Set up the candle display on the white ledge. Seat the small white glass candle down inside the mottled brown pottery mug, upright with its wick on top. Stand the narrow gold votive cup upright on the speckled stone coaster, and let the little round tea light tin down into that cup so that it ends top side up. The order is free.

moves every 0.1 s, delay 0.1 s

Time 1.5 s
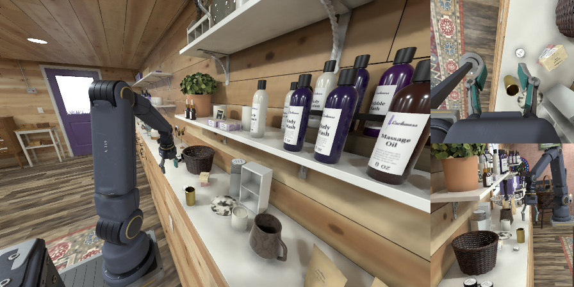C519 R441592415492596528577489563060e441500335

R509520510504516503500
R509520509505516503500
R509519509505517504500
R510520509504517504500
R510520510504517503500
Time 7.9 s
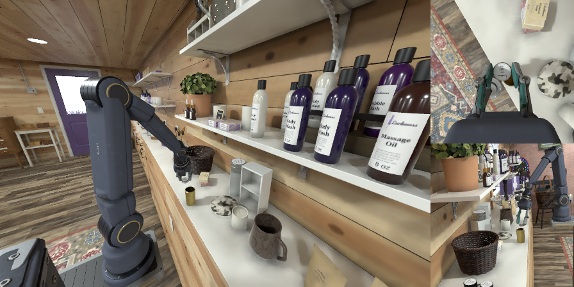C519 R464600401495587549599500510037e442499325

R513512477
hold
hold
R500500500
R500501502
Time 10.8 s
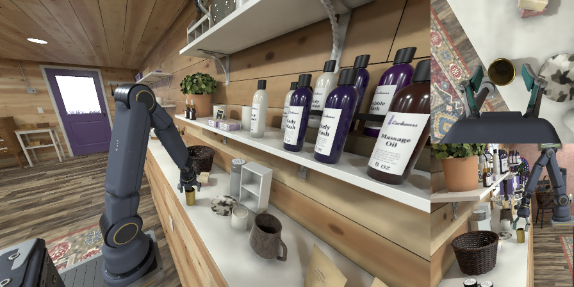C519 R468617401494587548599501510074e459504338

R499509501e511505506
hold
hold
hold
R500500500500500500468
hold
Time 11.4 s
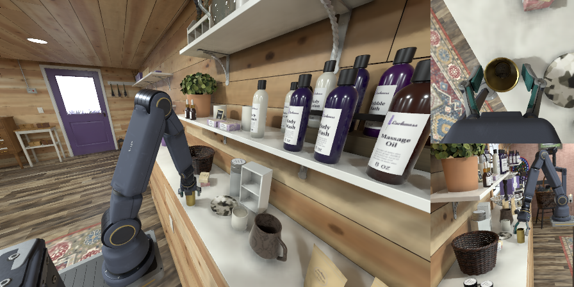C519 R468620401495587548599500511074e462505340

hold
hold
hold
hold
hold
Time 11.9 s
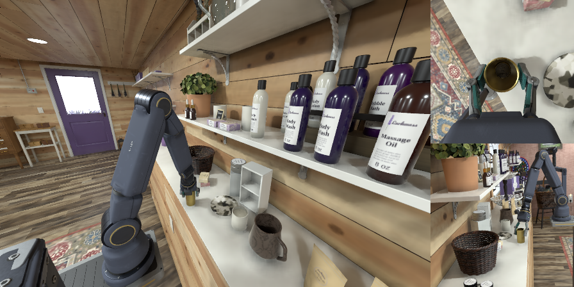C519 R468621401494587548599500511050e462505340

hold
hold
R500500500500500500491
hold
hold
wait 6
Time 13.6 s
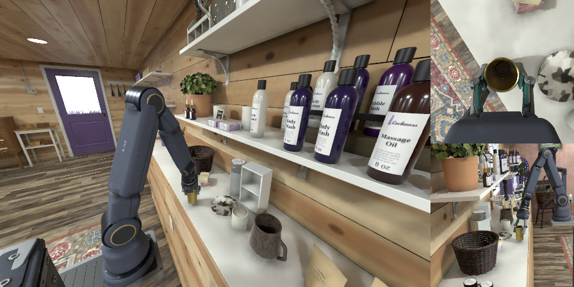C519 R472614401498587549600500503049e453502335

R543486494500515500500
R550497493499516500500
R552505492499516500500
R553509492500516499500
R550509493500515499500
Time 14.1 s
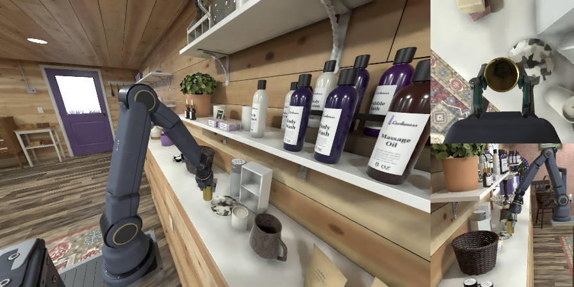C519 R497611397512588547597501474049e459504337

R531505495500509499500
hold
R500500500
R499500501500500500500
hold
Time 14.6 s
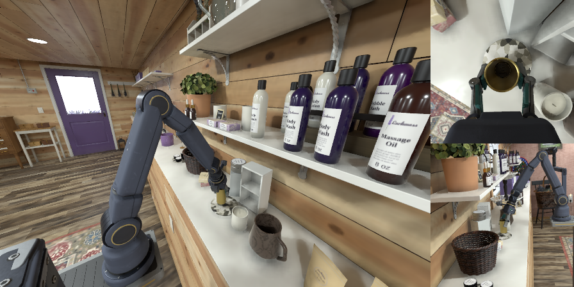C519 R508613396518588545593500464049e462505339

hold
R508509503
R515516505
R511515503
R504509501
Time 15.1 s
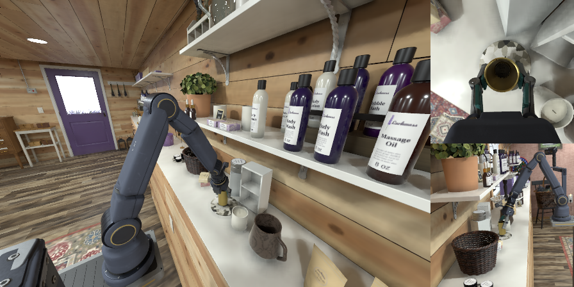C519 R512617397517588545593500464049e469508342

R501504500
hold
hold
R500500500500500500520
hold
hold
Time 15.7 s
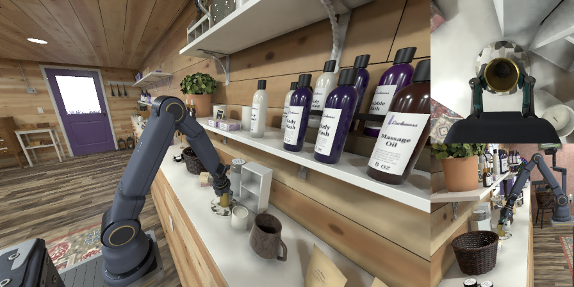C519 R512619397517587545593500464049e470509341

hold
hold
hold
hold
hold
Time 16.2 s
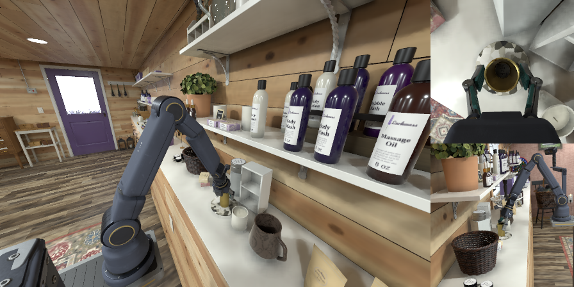C519 R512619397517587545593500464069e470509341

hold
hold
R498484494501507500520
R497467487501515499500
R500463481501518499500
R505468478501518499500
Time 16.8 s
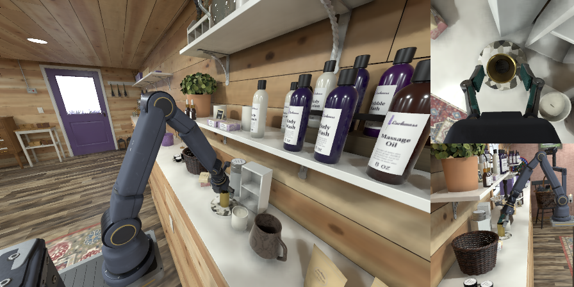C519 R511609394525587543587500451070e457503337

R512477474501518499500
R516487469501518499500
R518498466501517499500
R519507464501517498500
R520511463501518498500
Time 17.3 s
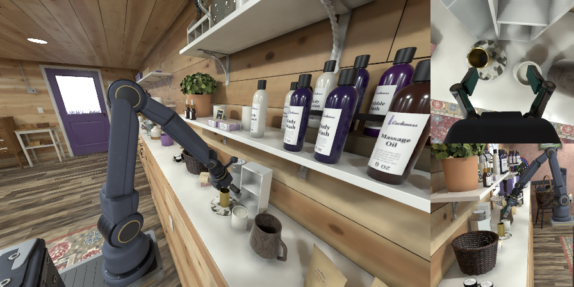C519 R519602377539585535566500425089e451501331

R519511466501516499500
R512507479500510499500
R503503492
hold
R500501500500500500500
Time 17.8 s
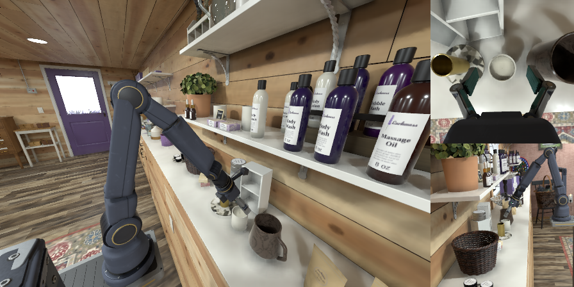C519 R525605366547584528551500414089e453501330

hold
hold
R501504502
R502508502
R502511501e517503493
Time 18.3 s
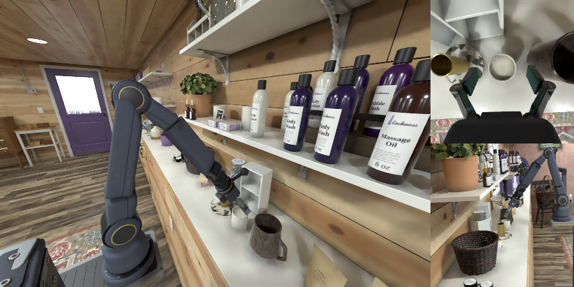C519 R525606366547584527551500414089e456502330

R502512501499500500500e522504486
R502509501500500500500e522505481
R502507502e519505482
R502508502e517506488
R502510502
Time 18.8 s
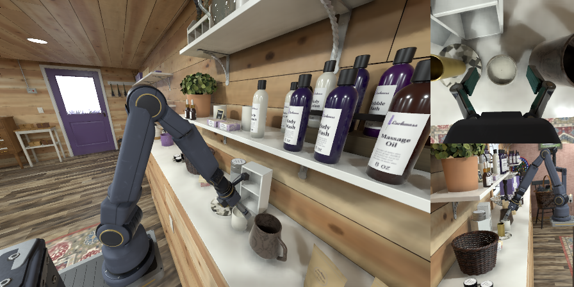C519 R527612367547584527550500414089e467504322

R502511502
R502509502
hold
R500501500
hold
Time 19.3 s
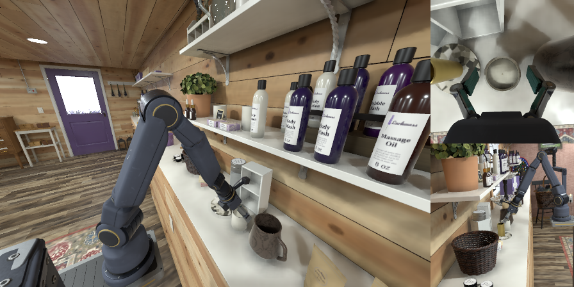C519 R527616368547584527551500414089e473507320

hold
R500500500501500500467
hold
hold
hold
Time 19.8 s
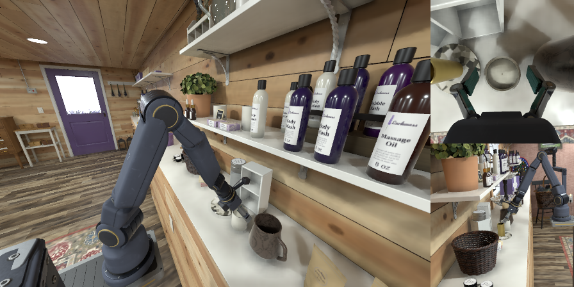C519 R527616367547584528551500414088e474507319

hold
hold
hold
hold
hold
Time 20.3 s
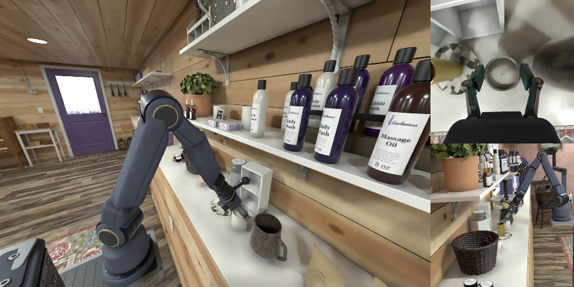C519 R527616367547584528551501414067e474507319

hold
hold
hold
R498496499
R497492498
R497490497
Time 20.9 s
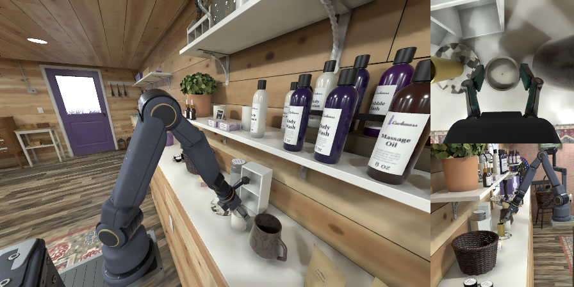C519 R527615367547584528551500414067e471506320

R496490496499499500500
R496490497
R496490497
R496490497
R497491497
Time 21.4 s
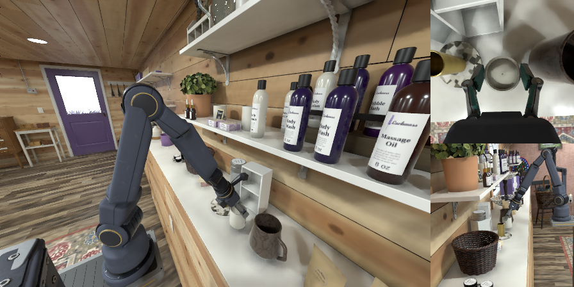C519 R525609365546584528551500414067e461502323

R497492497500499500500e483496512
R495489496e478496513
R490483493e471495504
R485480489500500500500
R483481487
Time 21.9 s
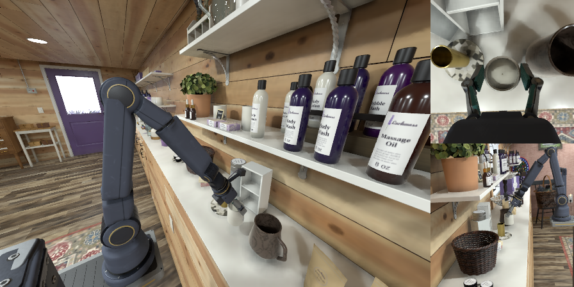C519 R520602362546584530553501415067e448499324

R481478483499500500500
R476471477500499500500
R476465472500499500500
R481463470499498500500
R492466470
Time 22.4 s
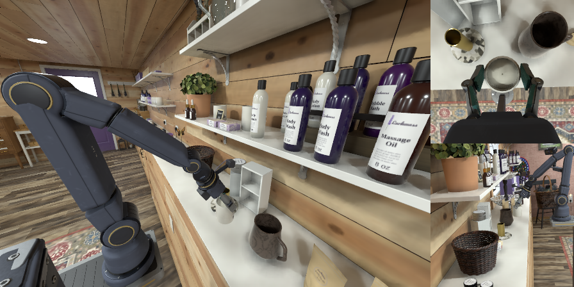C519 R508586349545584530555500416067e422501307

R508471473500499499500
R524481479500498499500
R537495488
R546506495500499500500
R551511498500498500500
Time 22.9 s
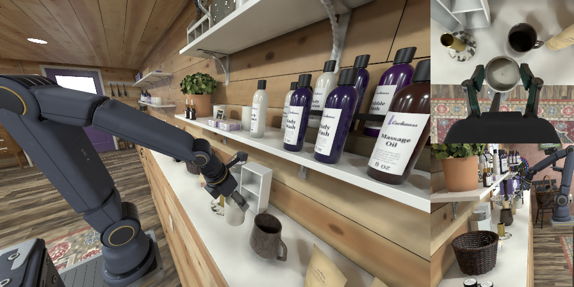C519 R522580340544584532557501418067e431500309

R543510499
R522505500499500498500
hold
R500499500
hold
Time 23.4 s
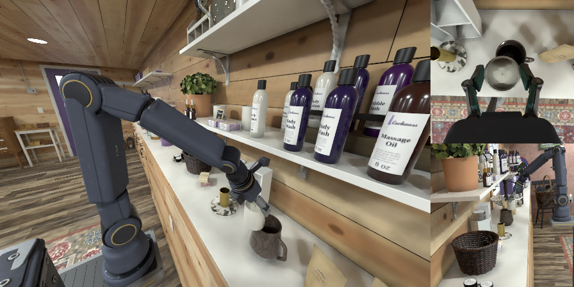C519 R533583340544584532559500419067e443499317

R509499501
R528500503
R536500504
R526500503
R514506502
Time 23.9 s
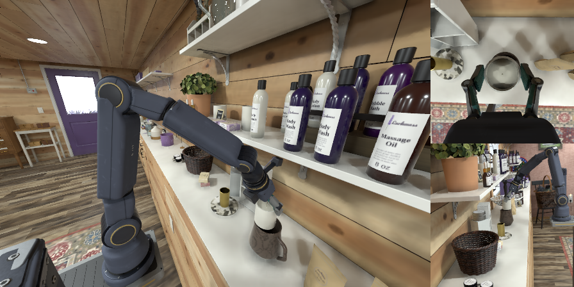C519 R545583341544584532559500419067e454501326

R505518501
R501527500
R499530499
R499526499
R499518499
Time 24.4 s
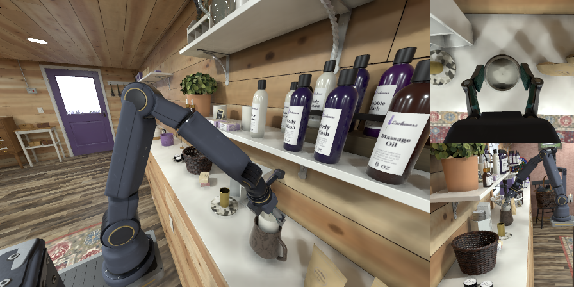C519 R547597342545584532558500419067e463503329

R499510499
hold
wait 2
R500499500
R500500500500500500510
R500500500500500500508
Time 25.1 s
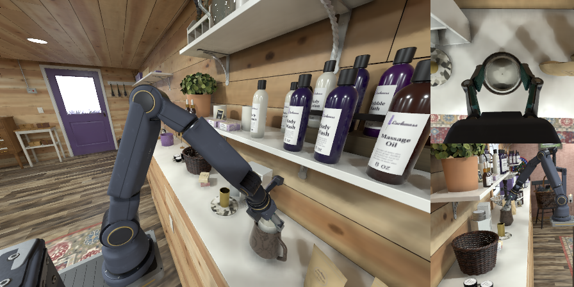C519 R547599342544584532558500419067e464504330

hold
hold
hold
hold
hold
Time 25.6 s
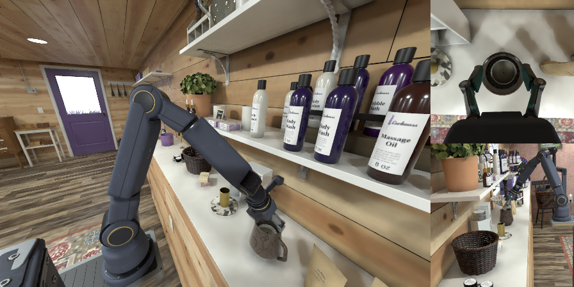C519 R547599342544584532558500419075e464504330

hold
R491489494500500500521
R482478488
R477476484
R476478482
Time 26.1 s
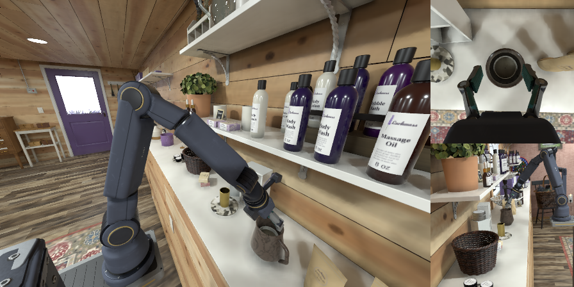C519 R542593338545584532558499419075e454501324

R474481482500500501500
R476483483
R485490489
hold
hold
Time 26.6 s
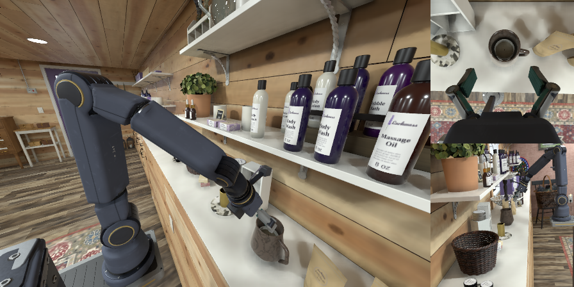C519 R531585330545584532558500419096e441499316

R500500500
hold
hold
hold
hold
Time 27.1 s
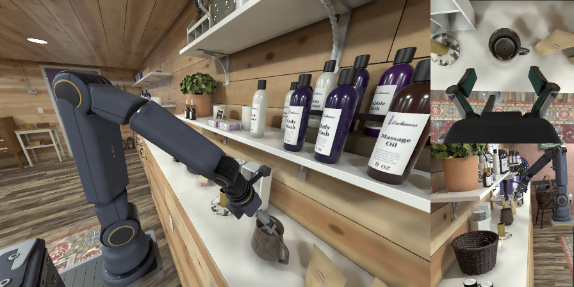C519 R531585330544584532558500419096e441499316

hold
hold
hold
hold
hold
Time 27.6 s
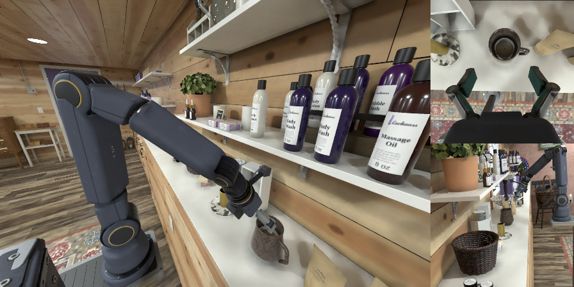C519 R531585330544584532558500419096e441499316

done
